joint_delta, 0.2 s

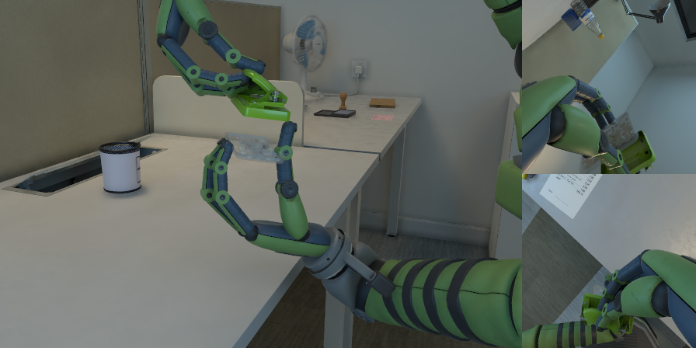R joints -9 35 -14 77 16 73 26, 637 -161 298, -54 66 -53, 63 -11 -77, 2, tips 16 36 146, 23 54 143, 7 52 145. L joints 8 103 45 86 -58 -96 111, 629 -145 215, 19 -11 98, -97 15 21, 58, tips 15 -5 147, 23 -79 144, 6 -79 144. Torso joints 417. Camera 842 362 340, -37 -88 -28, -92 39 0

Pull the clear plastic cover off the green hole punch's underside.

R500500500500500500500498t502529495i498489495m498484491 L500502500498500500501485t501480502i499518496m500512497
